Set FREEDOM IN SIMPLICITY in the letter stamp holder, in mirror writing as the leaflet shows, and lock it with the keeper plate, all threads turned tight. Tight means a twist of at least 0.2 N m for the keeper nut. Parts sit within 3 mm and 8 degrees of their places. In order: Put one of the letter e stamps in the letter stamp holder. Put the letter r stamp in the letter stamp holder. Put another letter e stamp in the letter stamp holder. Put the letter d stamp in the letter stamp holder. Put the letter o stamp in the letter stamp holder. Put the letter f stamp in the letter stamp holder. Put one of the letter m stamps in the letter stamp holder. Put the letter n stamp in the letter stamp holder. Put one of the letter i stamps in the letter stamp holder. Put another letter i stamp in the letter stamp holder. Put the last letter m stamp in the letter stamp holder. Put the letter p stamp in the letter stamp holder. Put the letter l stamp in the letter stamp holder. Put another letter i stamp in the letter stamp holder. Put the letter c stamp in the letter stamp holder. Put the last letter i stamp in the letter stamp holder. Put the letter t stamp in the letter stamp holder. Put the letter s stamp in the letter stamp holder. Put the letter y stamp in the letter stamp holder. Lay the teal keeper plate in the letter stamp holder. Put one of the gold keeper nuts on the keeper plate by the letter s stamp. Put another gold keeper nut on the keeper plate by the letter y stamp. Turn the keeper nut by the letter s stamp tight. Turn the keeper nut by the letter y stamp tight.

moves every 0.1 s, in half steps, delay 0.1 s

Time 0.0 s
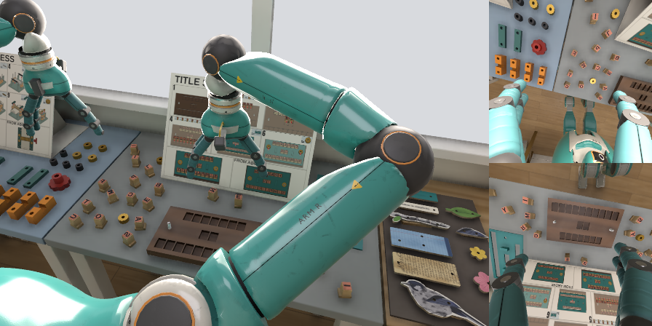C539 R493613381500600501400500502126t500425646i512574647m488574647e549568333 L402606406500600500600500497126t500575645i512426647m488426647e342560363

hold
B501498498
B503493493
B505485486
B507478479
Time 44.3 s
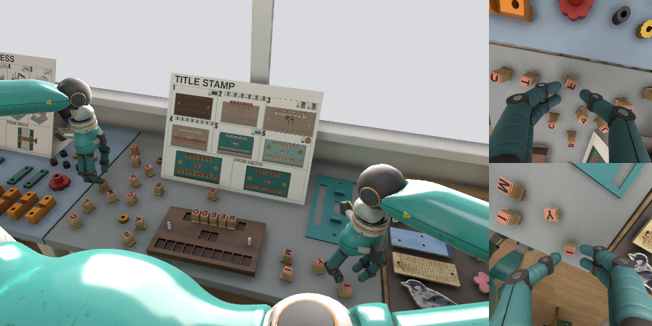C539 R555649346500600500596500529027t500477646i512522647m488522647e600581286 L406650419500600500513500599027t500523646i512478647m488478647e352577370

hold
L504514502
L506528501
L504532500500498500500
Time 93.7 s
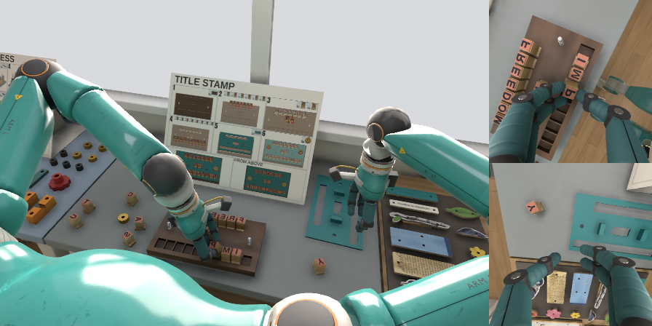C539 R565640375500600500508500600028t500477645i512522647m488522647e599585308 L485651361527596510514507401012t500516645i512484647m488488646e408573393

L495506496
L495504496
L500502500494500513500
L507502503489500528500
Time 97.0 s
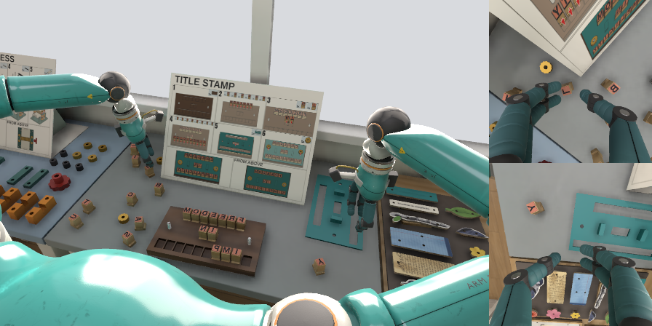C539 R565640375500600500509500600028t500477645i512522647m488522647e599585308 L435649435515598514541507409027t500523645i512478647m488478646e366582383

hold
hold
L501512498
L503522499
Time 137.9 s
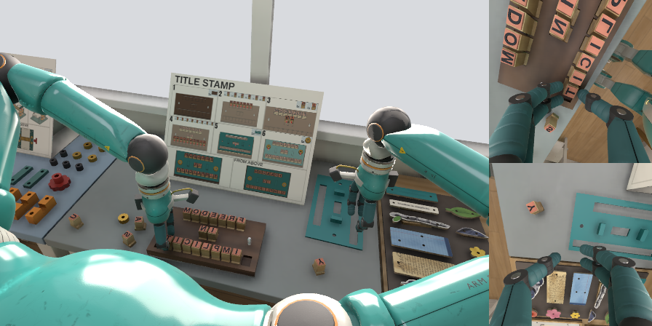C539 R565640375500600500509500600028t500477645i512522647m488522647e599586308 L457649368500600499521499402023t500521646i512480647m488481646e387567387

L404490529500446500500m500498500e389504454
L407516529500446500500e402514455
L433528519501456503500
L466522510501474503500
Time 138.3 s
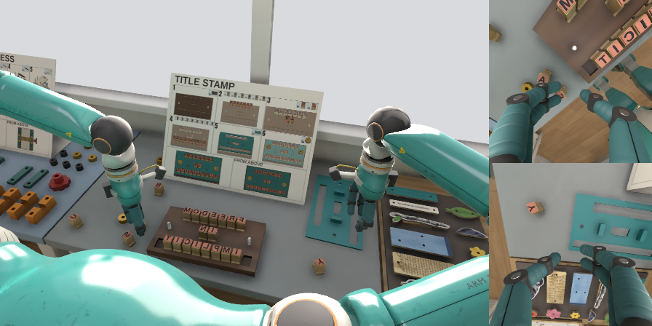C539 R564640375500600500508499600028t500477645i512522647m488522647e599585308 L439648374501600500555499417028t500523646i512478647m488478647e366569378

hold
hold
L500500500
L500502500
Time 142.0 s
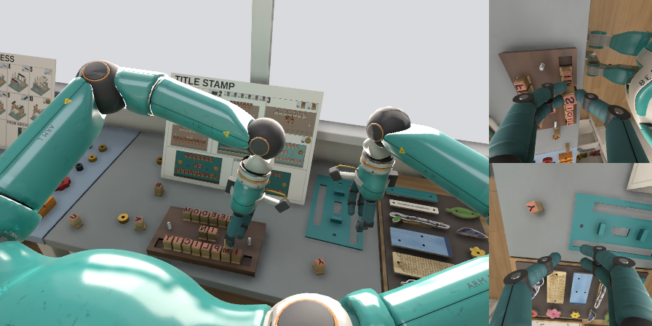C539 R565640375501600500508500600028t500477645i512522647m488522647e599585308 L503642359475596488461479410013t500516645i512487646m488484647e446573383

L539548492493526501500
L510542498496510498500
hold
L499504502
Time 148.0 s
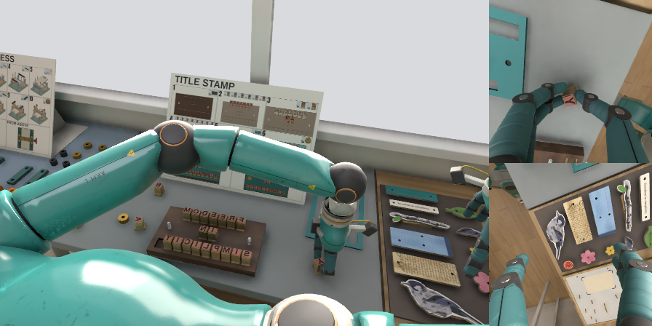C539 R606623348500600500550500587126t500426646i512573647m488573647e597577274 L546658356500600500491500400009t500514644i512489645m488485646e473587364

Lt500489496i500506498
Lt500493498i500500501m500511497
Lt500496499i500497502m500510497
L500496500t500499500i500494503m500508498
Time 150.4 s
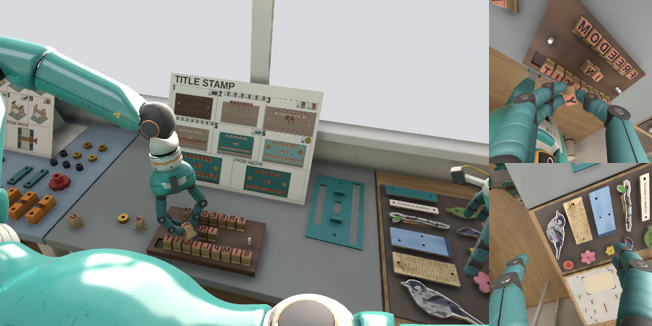C539 R606623348500600500550500587126t500426646i512573647m488573647e597577274 L469640368516597482590493542013t500516646i512487646m488485647e390556382

L430514511484436510500m500501500
L445522509484440510500t500499500
R500500500 L469536505488460507500t500495499i500502499m500503499
L488544501494482504500t500494498i500503499m500505498
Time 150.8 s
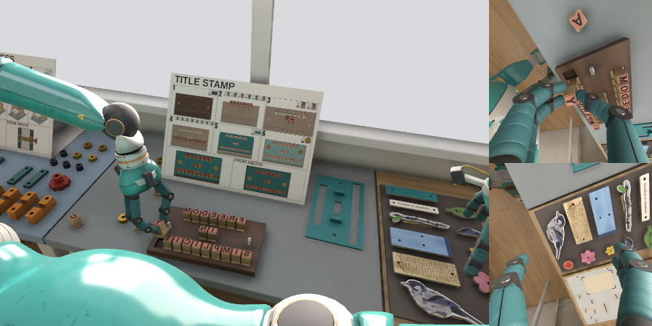C539 R606623348500600500550500587126t500426646i512573647m488573647e597577274 L452644371519596478557507582013t500517645i512486646m488485647e372562378

L498530499499494502500t500495499
L500510500t500498500i500501500m500504499
Lt500499500i500499500m500503499
Lt500499500
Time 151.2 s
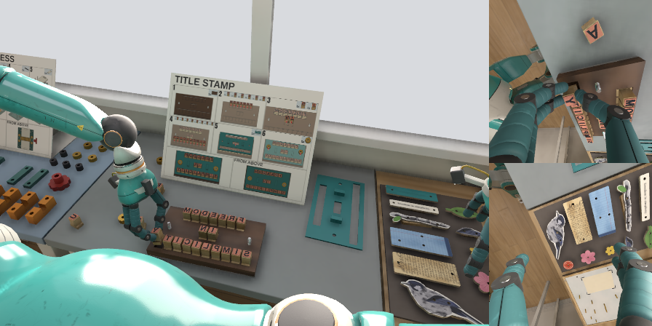C539 R606623348500600500550500587126t500426646i512573647m488573647e597577274 L452650371519596478553509584011t500515645i512489645m488485647e372563379

L502500501t500500499i500498501m500502499
L504504502497504501500
L504508502497508501500t500500499
L501508503
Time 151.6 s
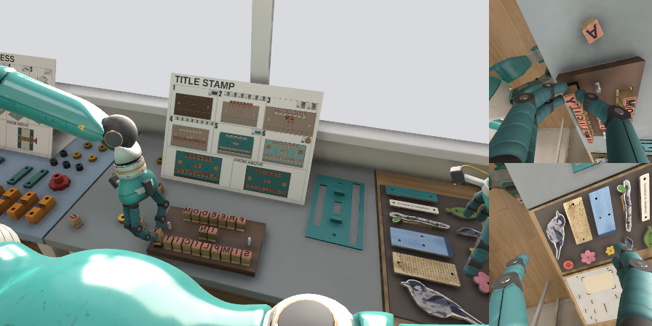C539 R606623348500600500550500587126t500426646i512573647m488573647e597577274 L452650371518595477555510583013t500516645i512487646m488485647e374564380

L499508502t500497500i500501500
L496506505t500495499i500502499m500504499
L497502507i500503499
L501502503509500509500t500497499i500502499
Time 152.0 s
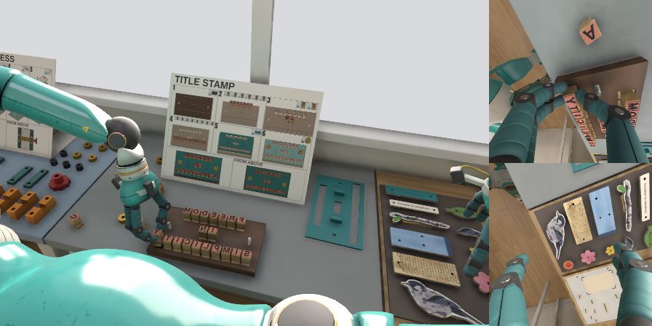C539 R606623348500600500550500587126t500426646i512573647m488573647e597577274 L452652372518595476556510582011t500515645i512488646m488485647e373565380

L507502495522500519500t500499500i500501500
L512504488530500525500i500499501m500504499e573462510
L512506488528500525500t500499500i500499500m500503499e579468511
L506506492517500515500t500499500m500501500e553480505
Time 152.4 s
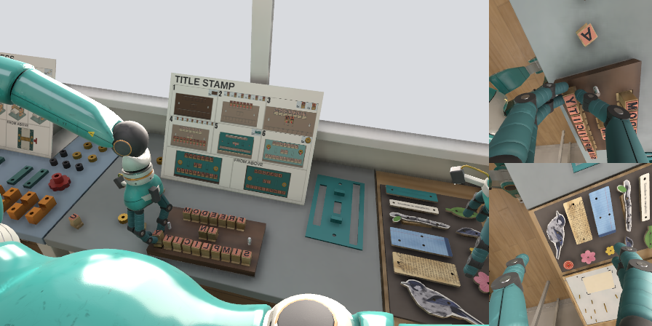C539 R606623348500600500550500587126t500426646i512573647m488573647e597577274 L453653370503600492555505583011t500515645i512488646m488485647e387558383

Lt500500499m500499500e520492501
Lt500502500i500498500m500497500
Lt500503500i500497500m500496500
L502500501m500497500
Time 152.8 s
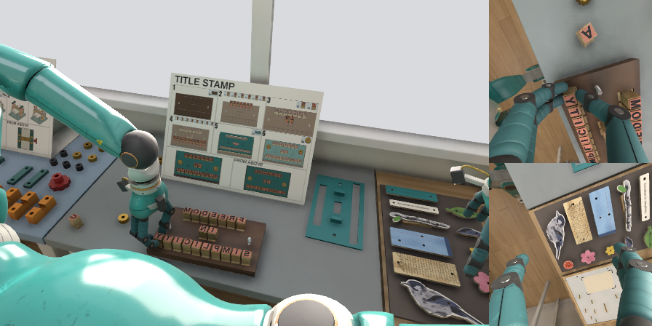C539 R606623348500600500550500587126t500426646i512573647m488573647e597577274 L453653370499600497555503583014t500516645i512487646m488483647e390557383

Li500496500
L500500500t500501500i500496501
Lt500501500
Lm500501500
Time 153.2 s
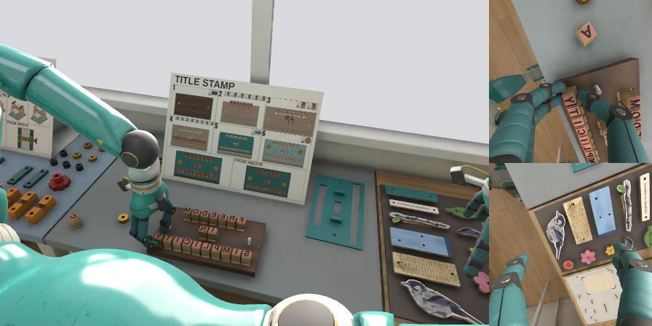C539 R606623348500600500550500587126t500426646i512573647m488573647e597577274 L453653370499600497555503583019t500518645i512484646m488481647e390557383

hold
Li500499500
hold
R498502504 L499496502t500504500i500496500m500496500
R483516525500496500500 L495474511t500508500i500492500m500492500e477500493
R465530550498490499500 L487452527e453510491
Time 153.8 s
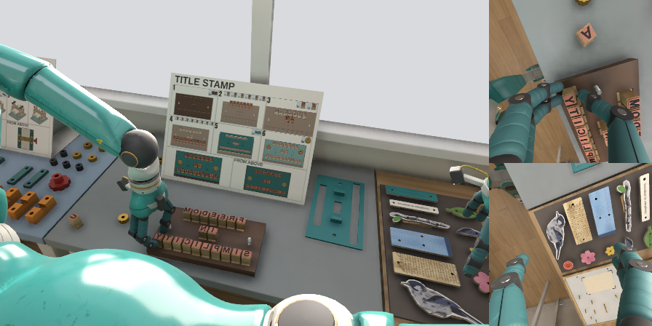C539 R605624350500600500549500587126t500426646i512573647m488573647e598577276 L453651371499600497555503583026t500522645i512479646m488479647e388557382

R448534573498488499500 L470460563
R438530588501490498500 L455480594
R435528595500492500500 L449490606
R435526595500492500500e497516598 L449494606
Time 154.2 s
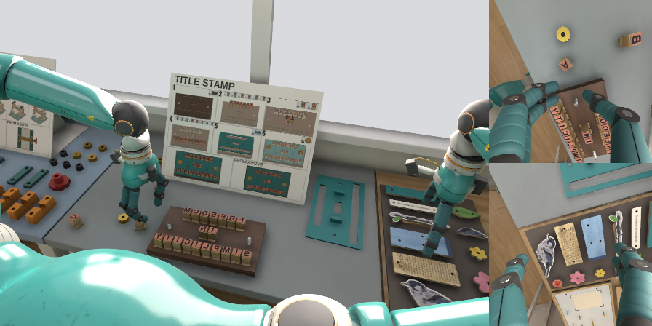C539 R592631368500600499542500591126t500426646i512573647m488573647e600582294 L445645389500600497555503583036t500527645i512474647m488474647e375562380

R435526595502490501500e489516601 L451496607
R435526593503490499500e483522600 L455500609504498502500
R435534593500492500500e476526602 L460502612
R436538592502492501500e469524598 L469506611
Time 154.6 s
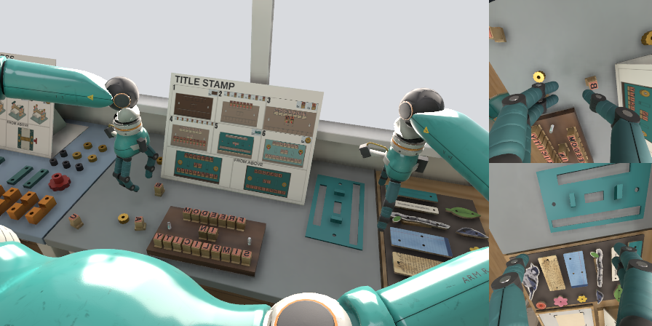C539 R577637389500600499536501593126t500426646i512573647m488573647e596587317 L435644413500600498555502584036t500527645i512474647m488474647e371566380

R438548588502490501500e464526589 L485512615
R445556578501490498500 L501518614504498500500
R462560557501492498500 L517522612
R477556534502494501500 L525528605
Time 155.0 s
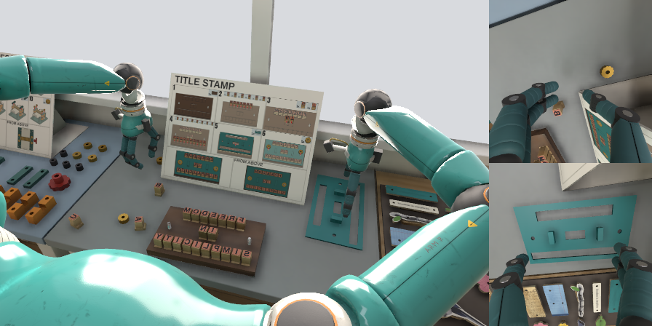C539 R566647404500600499530501596126t500426646i512573647m488573647e590591331 L434647435500600498554501584036t500527645i512474647m488474647e378571386

R491536514502496501500 L526534581
L521534554504500500500
L511520528
L505506509
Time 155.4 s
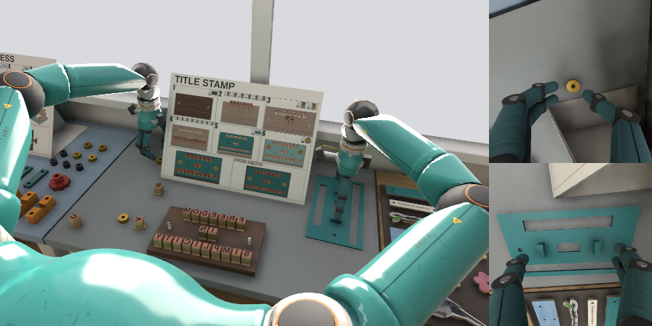C539 R564654407500600500527500596126t500426646i512573647m488573647e588595336 L438654451500600499554501584036t500527645i512474647m488474647e392580393

hold
L503502499
hold
hold
R499510497
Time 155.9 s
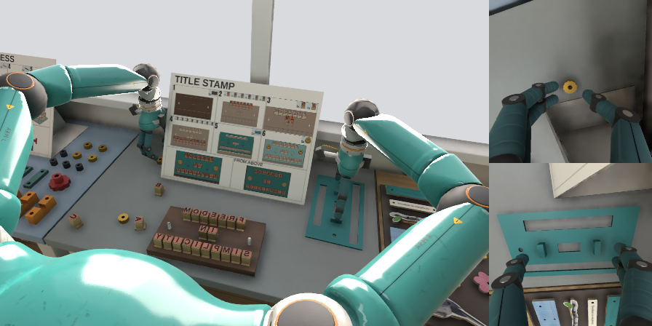C539 R564653407500600500527500596126t500426646i512573647m488573647e588595336 L438654452500600500554500584036t500527645i512474647m488474647e393580394

R498520495502500501500m500499500
R500526496t500504501i500497501m500496501
R500524500t500502500i500498500m500498500
R499520502t500506502i500495502m500496502
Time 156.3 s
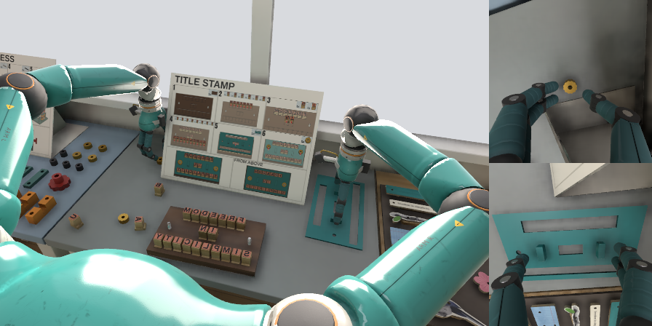C539 R564658406500600501527499596126t500428646i512572647m488571647e588597335 L438654452500600500554500584036t500527645i512474647m488474647e393580394

R500514500t500500499i500499499m500500499
Rt500505501i500496501m500496501
Rt500510502i500492502m500491502
Rt500501499i500498499m500498499
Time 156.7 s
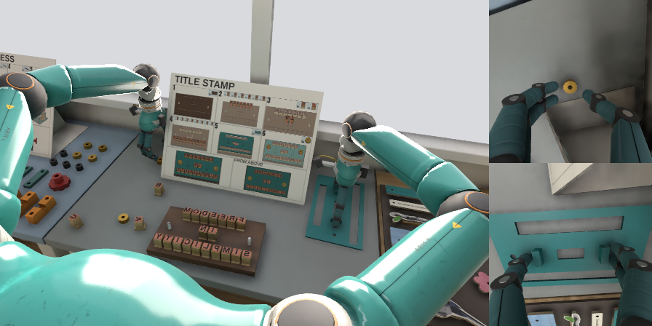C539 R564660406500600501527499596119t500432647i512568648m488568647e588598335 L438654452500600500554500584036t500527645i512474647m488474647e393580394

Rt500500498i500499498m500498498
Rt500501500i500501500m500499500
Rt500517503i500489503m500489503
R500500500t500530503i500478504m500478504
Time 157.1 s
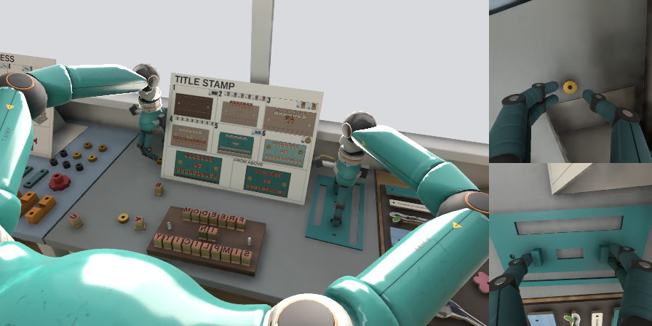C539 R564660406500600501527499596115t500433646i512566647m488565647e589598335 L438654452500600500554500584036t500527645i512474647m488474647e393580394

Rt500533502i500476504m500475504
Rt500534500i500474502m500472502
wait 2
Rt500534500
hold
R500496500
R500466500
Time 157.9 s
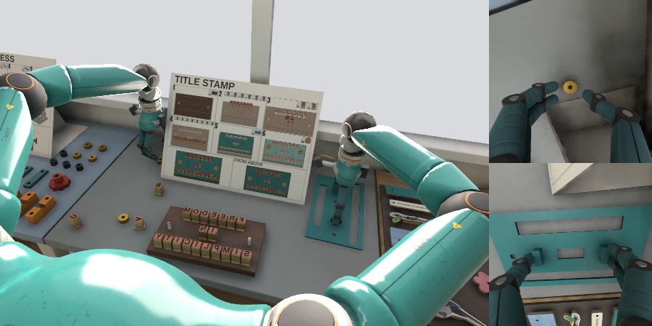C539 R564660406500600501527499596110t500437647i512564648m488564648e589598335 L438654452500600500554500584036t500527645i512474647m488474647e393580394

R499432497500502500500
R491424478500514500500
R478436454500530500500
R468454432498540499500
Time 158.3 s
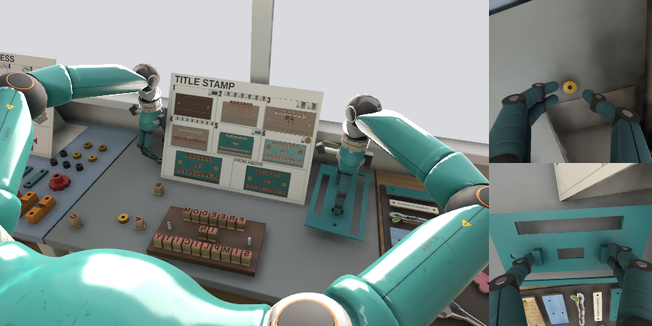C539 R562646401500600501538499592110t500437647i512564648m488564648e590592331 L438654452500600500554500584036t500527645i512474647m488474647e393580394

R458468420498546499500e520470454
R449478420500548500500 Le504494500
R440484425499550502500
R430486438499550502500
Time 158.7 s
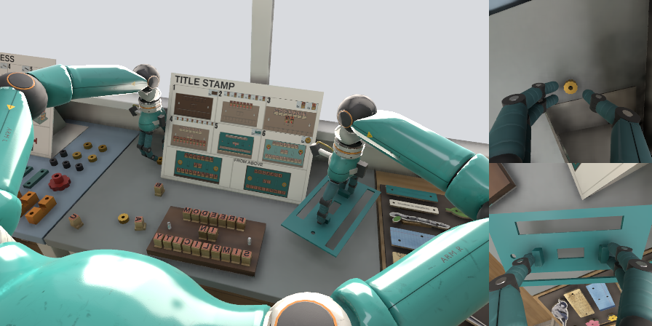C539 R551640384500600501569499573110t500437647i512564648m488564648e594586322 L438654452500600500554500584036t500527645i512474647m488474647e394579394

R422492450497548501500
R411492464497548501500
R406496475499546502500
R401498484500544500500
